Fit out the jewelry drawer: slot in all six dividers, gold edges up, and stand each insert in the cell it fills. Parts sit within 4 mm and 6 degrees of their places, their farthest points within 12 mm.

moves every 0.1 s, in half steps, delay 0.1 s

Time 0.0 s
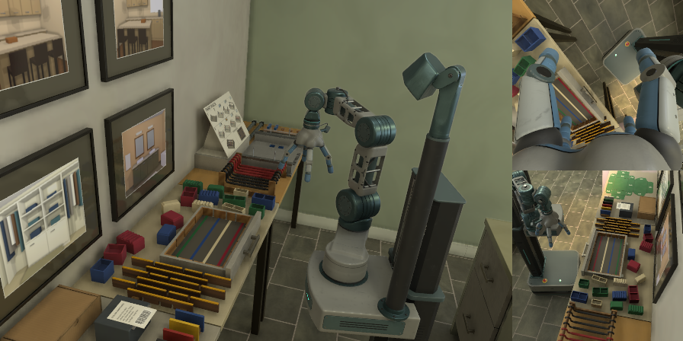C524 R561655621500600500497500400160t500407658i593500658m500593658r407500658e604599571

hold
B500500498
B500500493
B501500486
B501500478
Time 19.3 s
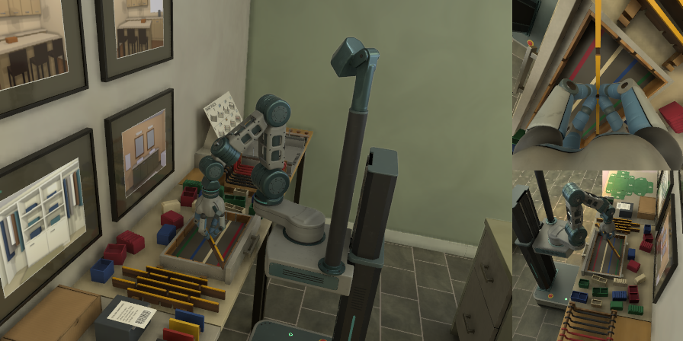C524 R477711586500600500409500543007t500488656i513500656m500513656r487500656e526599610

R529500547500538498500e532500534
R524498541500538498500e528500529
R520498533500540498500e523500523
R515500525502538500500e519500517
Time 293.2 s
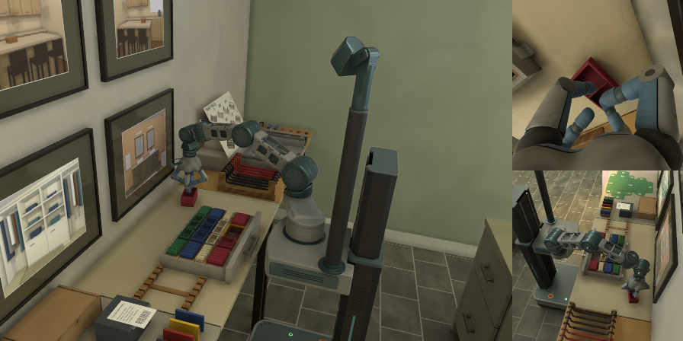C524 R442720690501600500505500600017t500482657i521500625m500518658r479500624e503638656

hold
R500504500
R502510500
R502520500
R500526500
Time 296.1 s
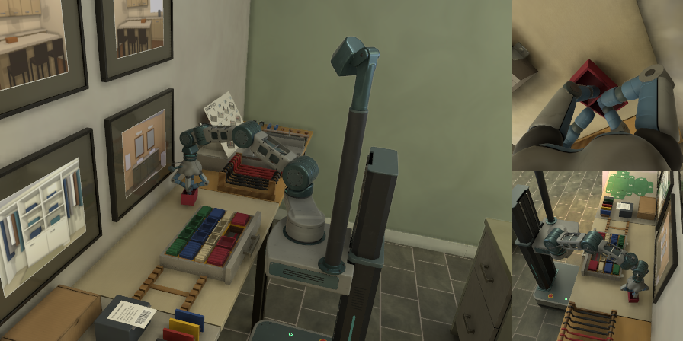C524 R442723689500600500505500600000t500492656i521500625m500511658r479500624e504638656

R532424454
R543440438500504498500e554446463
R554464423500504498500e562452459
R561486413500506500500e568454454
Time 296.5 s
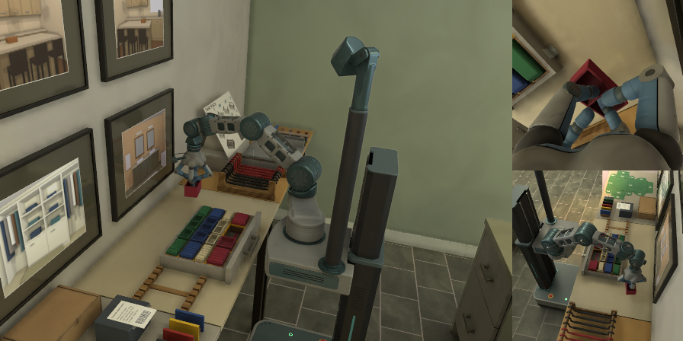C524 R448708680500600501507500600000t500492656i521500625m500511658r479500624e513627651

R563496408498508500500
R565498406498508498500
R565498406498508498500
R565500406498508500500
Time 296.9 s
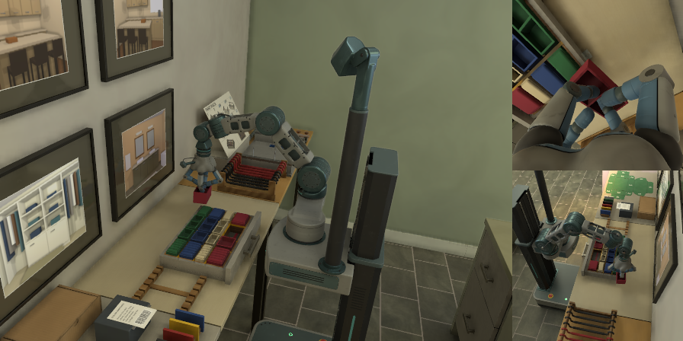C524 R462707662500600501512499599000t500492656i521500625m500511658r479500624e527617641

R565500406498510500500
R565498406498510498500
R565498406500508498500e556474457
R565500406500508498500e558480457
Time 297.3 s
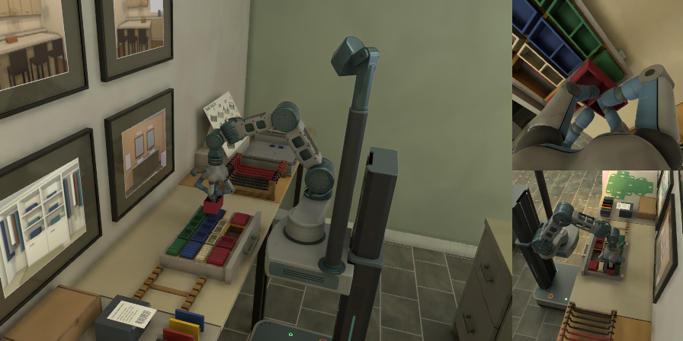C524 R476707642499600500518500598000t500492656i521500625m500511658r479500624e540610631

R565498408498508498500
R559498413498506500500
R554500423e539476480
R545502438498502498500e524478493
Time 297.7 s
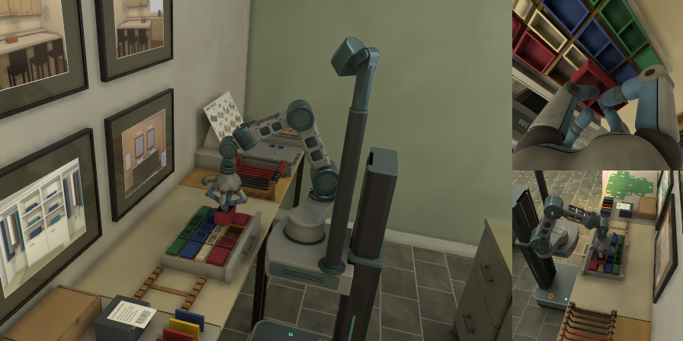C524 R489707623499600501524500597000t500492656i521500625m500511658r479500624e552605623

R532506454498502498500e510484499
R518512471e500492500
R509520483e490498501
R504520494
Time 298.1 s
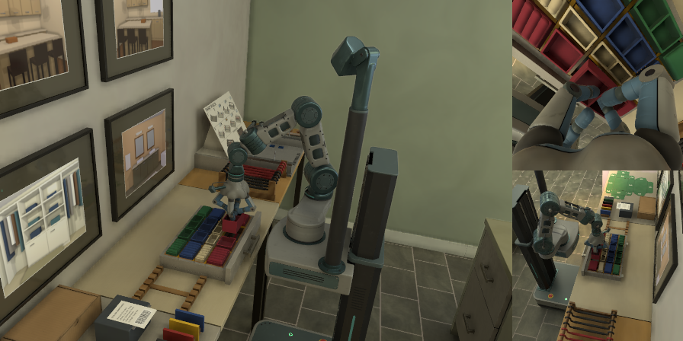C524 R496708612500600500525500597000t500492656i521500625m500511658r479500624e555602622

R502514500
R500506500
R500502500
hold
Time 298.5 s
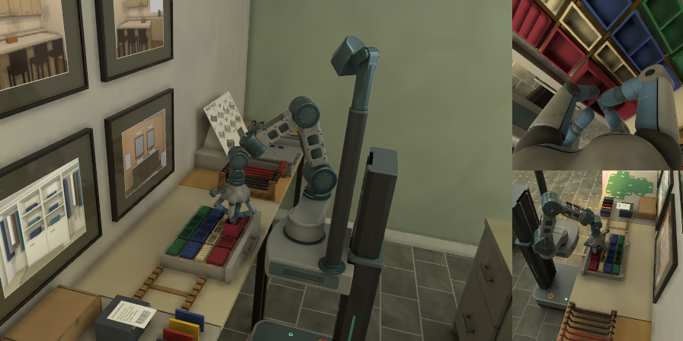C524 R497711612500600500525500597000t500492656i521500625m500511658r479500624e553602622

hold
R500498498504500500500
R500500498508500500500
R500502496510500497500e486498497
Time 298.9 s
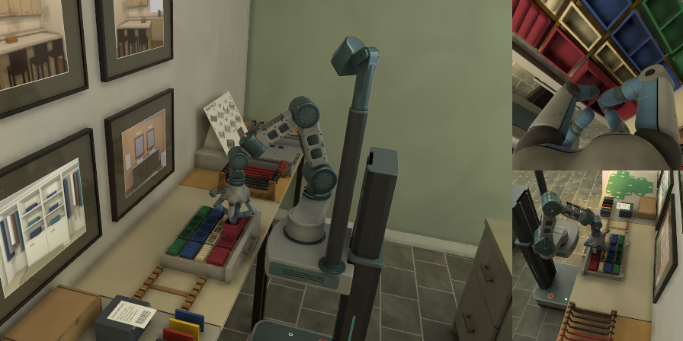C524 R497712612500600501525499597000t500492656i521500625m500511658r479500624e553602621

R500504498510500497500
R498512500
R500522500
R500530500
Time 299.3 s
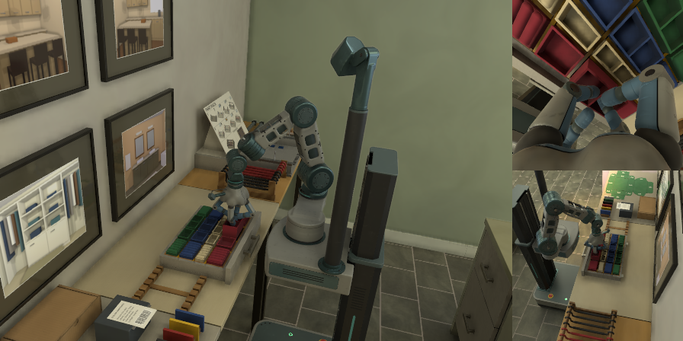C524 R497713611501600507525493597000t500492656i521500625m500511658r479500624e550602620

R500534500
R500532500
R500528500
R500518500
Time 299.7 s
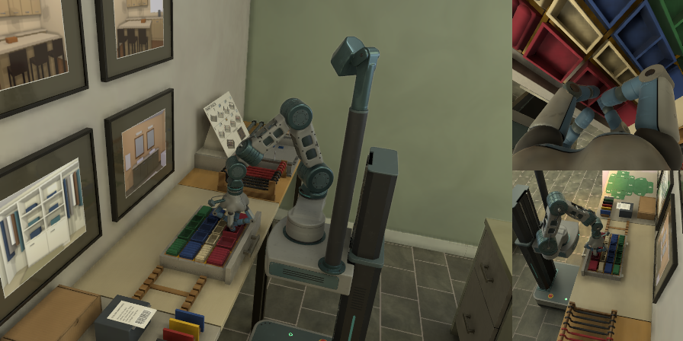C524 R497720611501600507525493597000t500492656i521500625m500511658r479500624e545604619

R500510500
hold
hold
hold
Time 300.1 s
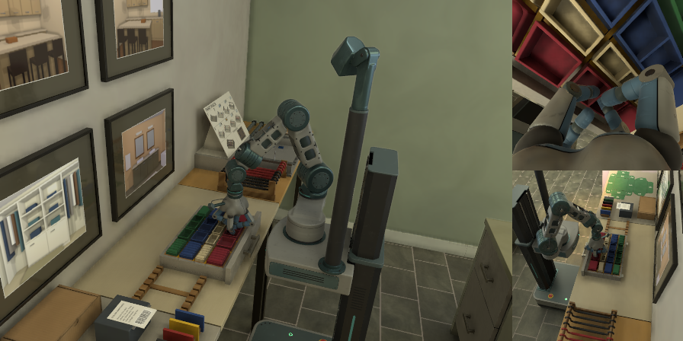C524 R497723611501600507525493597000t500492656i521500625m500511658r479500624e544605619

Rt500497500m500503500
hold
Rt500497500
Rt500497500m500503500
R500502500t500496500
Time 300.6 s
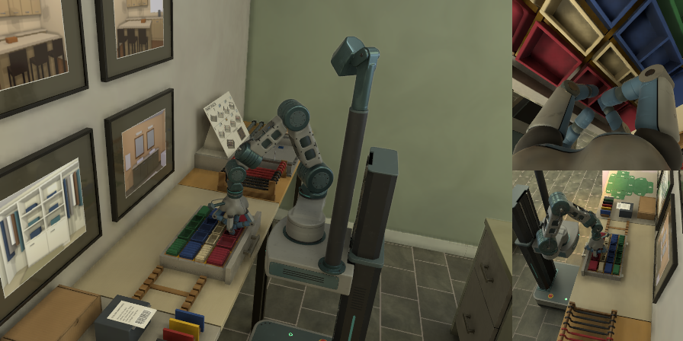C524 R497722611501600507525493597006t500489656i521500625m500514658r479500624e544605619

Rt500495501m500503500
Rt500495501
Rm500502500
Rt500497501
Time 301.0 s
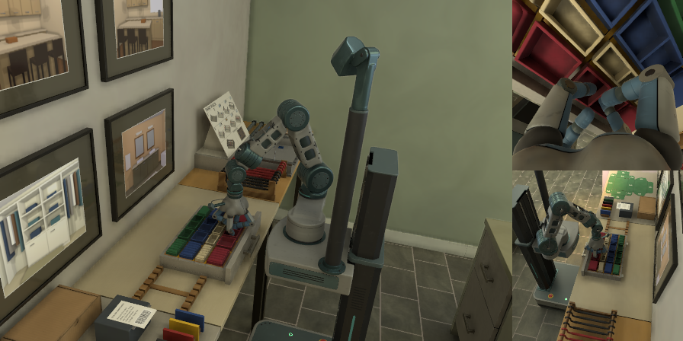C524 R497723611501600507525493597015t500483657i521500625m500517658r479500624e543605619

Rt500497501m500501500
Rt500496502
Rt500496502
Rt500496502
R500498498
R500492498
R500478500t500499500
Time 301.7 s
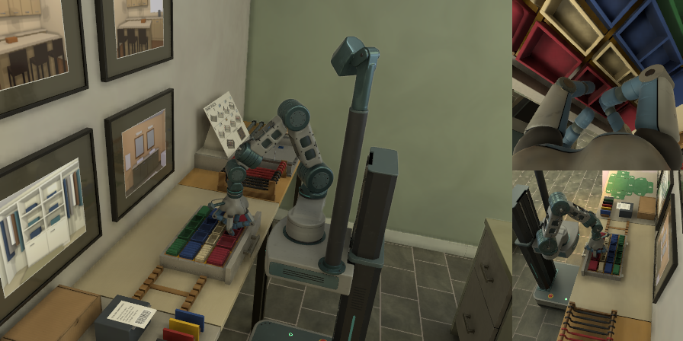C524 R497722611501600507525493597019t500480659i521500625m500518658r479500624e544605619

R500456500t500502499
R500436500t500503499
R500424500
R500420500
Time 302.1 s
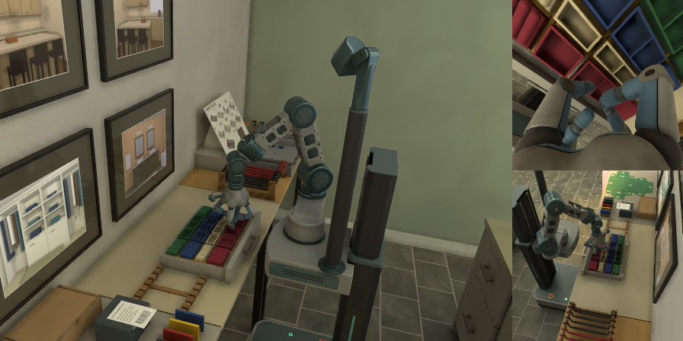C524 R497712611501600507525493597018t500481658i521500625m500518658r479500624e549602620

R500418500
R500418500
R498418500
R498422500
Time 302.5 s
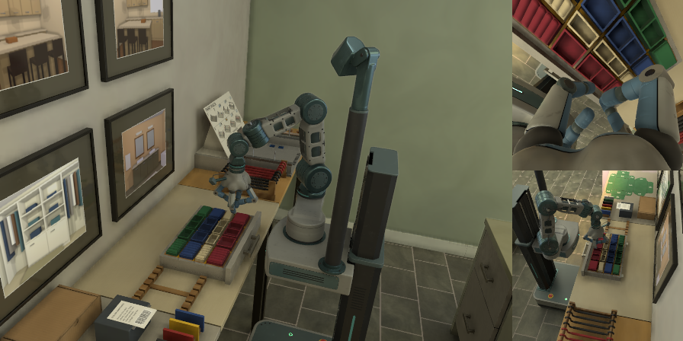C524 R497695611501600507525494597017t500482658i521500625m500518658r479500624e559599624

R500428500
R500446500
R500468500
R498486500
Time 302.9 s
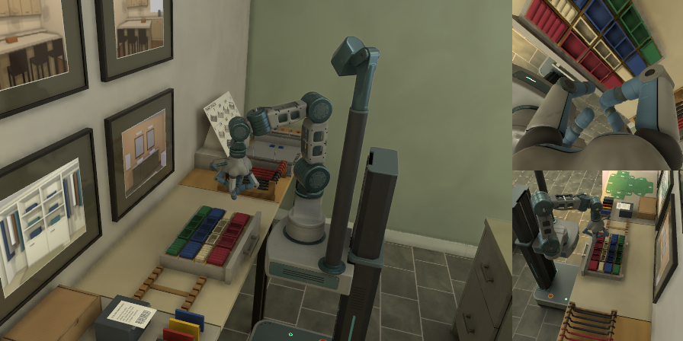C524 R497681611501600507525494597017t500482658i521500625m500518658r479500624e563598626

hold
hold
hold
hold
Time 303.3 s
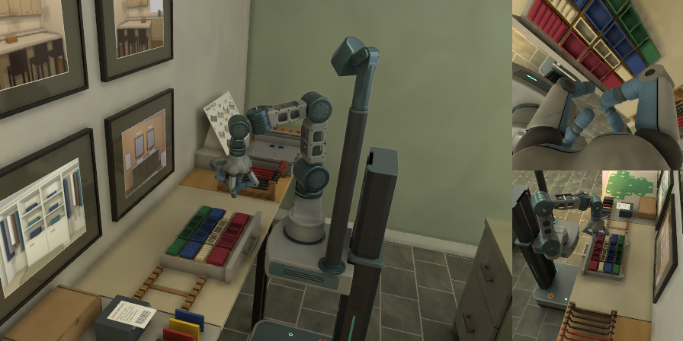C524 R497680611501600507525493597017t500482658i521500625m500518658r479500624e563598626

hold
hold
hold
hold
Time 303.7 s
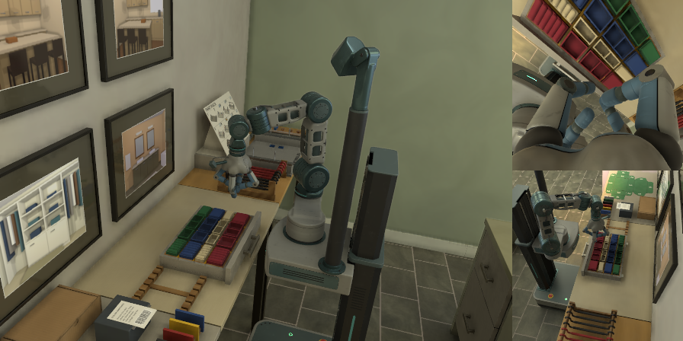C524 R497680611501600507525493597017t500482658i521500625m500518658r479500624e563598626

hold
hold
hold
hold
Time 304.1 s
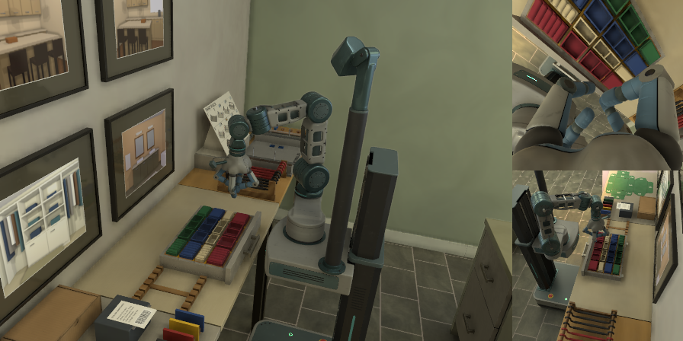C524 R497680611501600507525493597017t500482658i521500625m500518658r479500624e563598626

done
